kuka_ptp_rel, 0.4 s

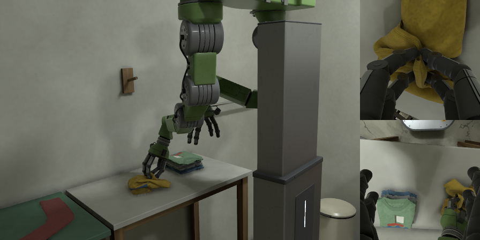R joints -29 -51 74 90 119 149 58, 310 -70 217, 0 0 -100, 0 100 0, 126, tips 18 -74 147, 18 74 147, -18 74 147, -18 -74 147. L joints -30 8 32 40 7 -107 142, 504 84 45, 12 45 -88, -23 -85 -47, 0, tips 18 6 147, 18 -9 148, -18 -8 148, -18 8 148. Torso joints 841. Base. Camera -606 999 579, 69 -70 -20, -72 -70 -4

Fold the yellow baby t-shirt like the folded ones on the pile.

L: PTP_REL {A1 -0.08, A2 -0.02, A3 -0.23, A4 -0.08, A5 -0.16, A6 0.34, A7 0.05}
